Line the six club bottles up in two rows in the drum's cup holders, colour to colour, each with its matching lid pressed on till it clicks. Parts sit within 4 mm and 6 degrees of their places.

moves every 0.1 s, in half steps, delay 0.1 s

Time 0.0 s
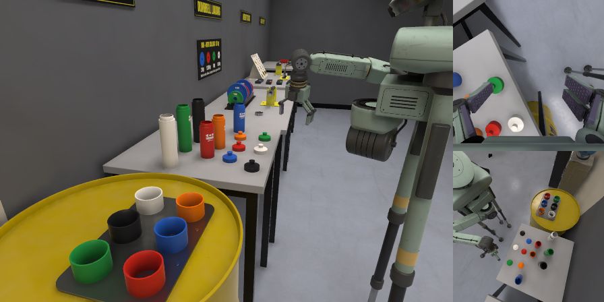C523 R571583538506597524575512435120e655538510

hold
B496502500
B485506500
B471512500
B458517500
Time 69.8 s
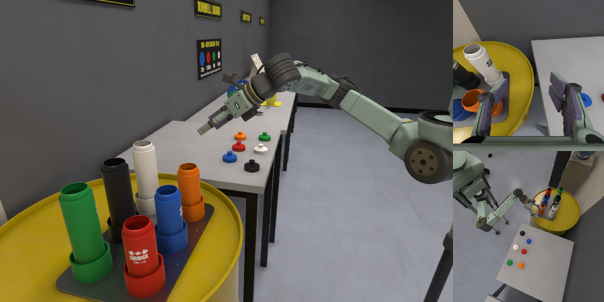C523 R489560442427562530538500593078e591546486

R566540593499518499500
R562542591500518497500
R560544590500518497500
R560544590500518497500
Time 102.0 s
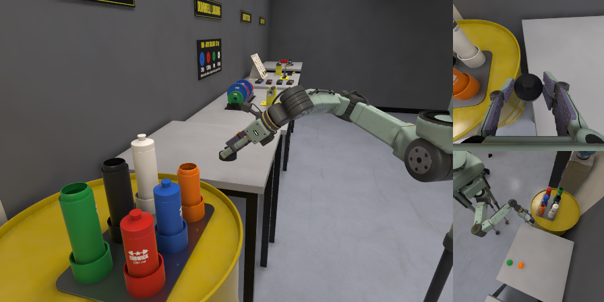C523 R502581450429565528537500593054e605559495

R446442424500482500500
R444444423500484503500
R446446421499484501500e433466457
R444446420500484500500e437460452
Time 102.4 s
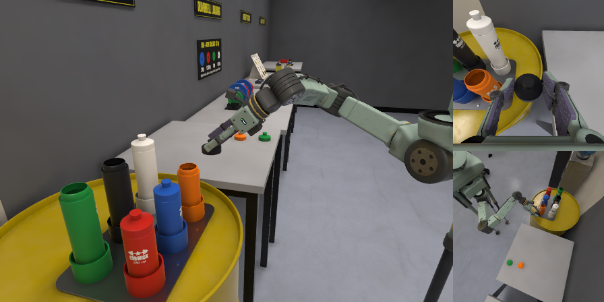C523 R490569434426565519525500597054e590552487

R446450421501484501500
R443452418500482503500
R439458423499482501500
R433464426499484501500
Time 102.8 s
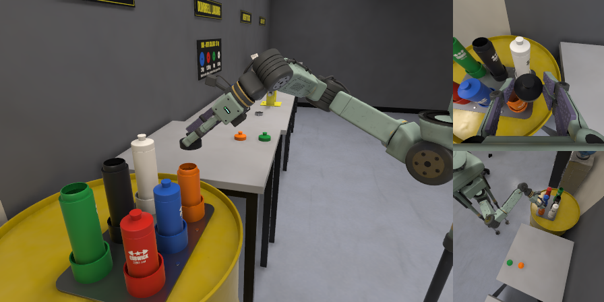C523 R477557414424565509512499599054e576545476

R429470427500484503500
R420480430501484501500e444492434
R413490437500484500500e447494431
R409502447499484501500
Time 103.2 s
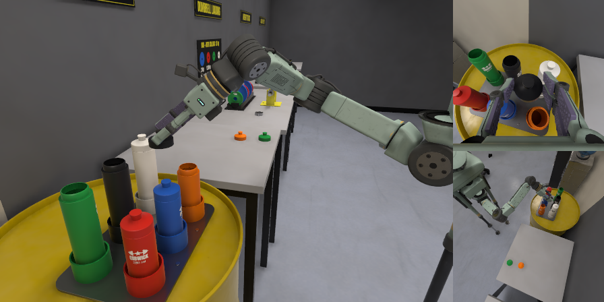C523 R461550398424565500500500600054e563542462

R412510455500486503500
R428516471500490503500
R449514483500494503500
R474510495
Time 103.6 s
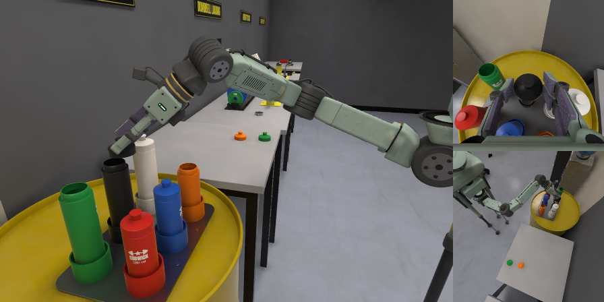C523 R445551389424565493491500600054e553544449

hold
hold
hold
hold
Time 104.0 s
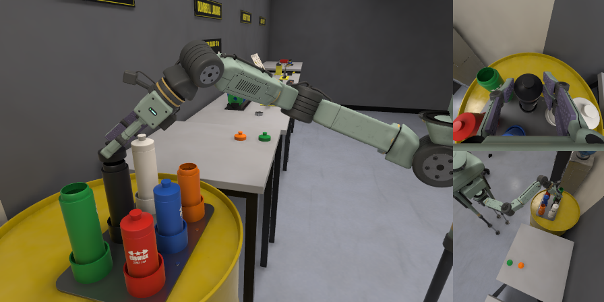C523 R441553387424564492489500599054e552546447

R499506501
R499512501
R501522501
R501528501
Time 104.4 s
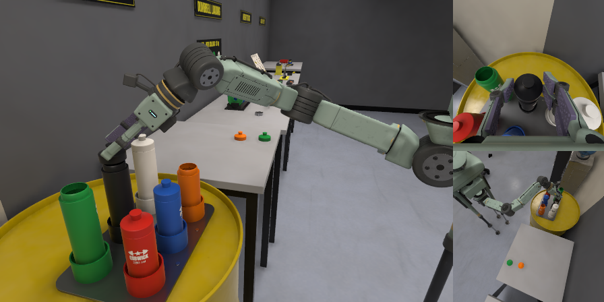C523 R440554388424564492489500599054e552546447

R500532500
R497532500
R497530500
R497538500
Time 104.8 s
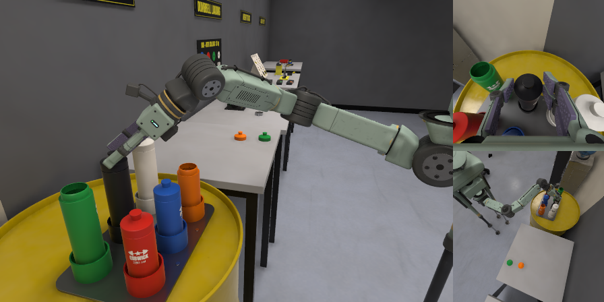C523 R441559388423563492489500599054e552549449

R494540500
hold
hold
R496520501e499492493
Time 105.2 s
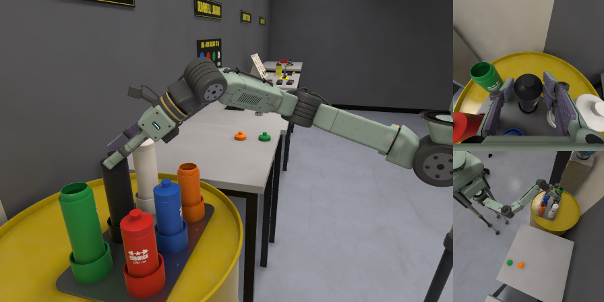C523 R441559388422561491489500599054e552550450

R499506501501500490510
R499502501501500493500
hold
hold
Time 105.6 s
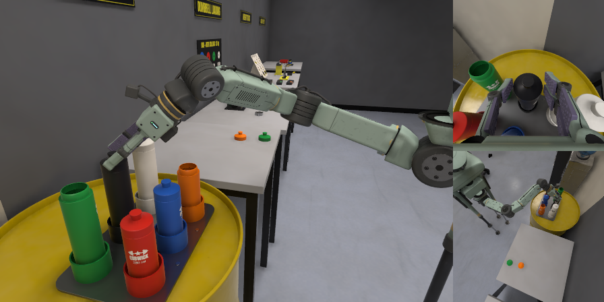C523 R440559388424564491489500599059e552549449

R504496499500500500514
R523496497
R548494500500502500500
R576492508500506500500
